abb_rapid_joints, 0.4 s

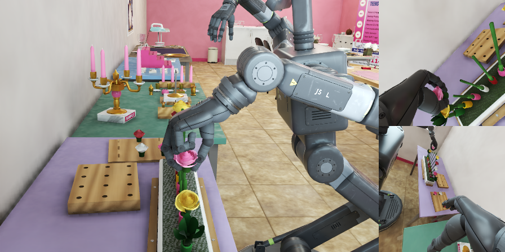R joints 37 110 15 109 145 -89 -27, 289 -328 397, 0 0 -100, 50 86 0, 96, tips 15 -12 123, 21 106 124, 4 106 125, -13 107 122, -28 104 102. L joints 98 103 -71 95 97 -66 -13, 405 596 225, 9 6 -99, -99 6 -9, 13, tips 15 -31 124, 24 -58 125, 6 -60 125, -10 -43 58, -22 -41 53. Torso joints 180. Base. Camera 385 1259 501, 2 -96 -29, -100 -3 3
T_ROB_R: MoveAbsJ [37.4,110.2,14.8,109.4,145.2,-89.1,-26.9], vmax, fine, tool0;
T_ROB_R: g_MoveTo 96.0;
T_ROB_R: Set_thumb [14.9,-12.0,123.1];
T_ROB_R: Set_index [21.1,105.6,124.2];
T_ROB_R: Set_middle [4.0,106.3,125.3];
T_ROB_R: Set_ring [-12.5,106.7,121.6];
T_ROB_R: Set_little [-28.2,104.4,102.2];
T_ROB_L: MoveAbsJ [98.0,103.2,-70.7,95.0,97.3,-65.6,-12.9], vmax, fine, tool0;
T_ROB_L: g_MoveTo 13.1;
T_ROB_L: Set_thumb [15.4,-30.7,124.2];
T_ROB_L: Set_index [23.7,-58.0,124.9];
T_ROB_L: Set_middle [6.3,-59.6,125.1];
T_ROB_L: Set_ring [-9.9,-42.6,57.7];
T_ROB_L: Set_little [-21.6,-40.7,52.8];
Set_torso [179.8];
Set_base [0.0,0.0,0.0];

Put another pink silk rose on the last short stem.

T_ROB_L: MoveAbsJ [97.8,103.0,-70.7,95.3,97.0,-65.5,-12.4], vmax, fine, tool0;
T_ROB_L: g_MoveTo 0.3;
T_ROB_L: Set_thumb [15.5,-36.3,123.1];
T_ROB_L: Set_index [23.3,-55.9,124.2];
T_ROB_L: Set_middle [5.8,-56.0,124.3];
T_ROB_L: Set_ring [-9.9,-42.7,57.5];
T_ROB_L: Set_little [-20.9,-40.4,53.2];
Set_base [0.0,0.1,0.0];
